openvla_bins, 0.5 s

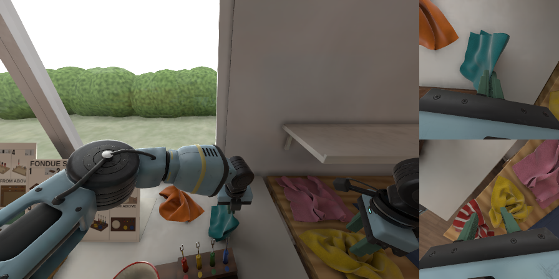R 365 247 349, 0 83 56, 54 -47 70, 50. L 81 265 525, -1 82 57, 100 -1 2, 4. Base. Head 0 29. Camera 577, 0 -88 -48

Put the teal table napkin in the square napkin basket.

128 128 128 128 128 128 117 108 95 109 129 127 129 15 128 128 128 128 128
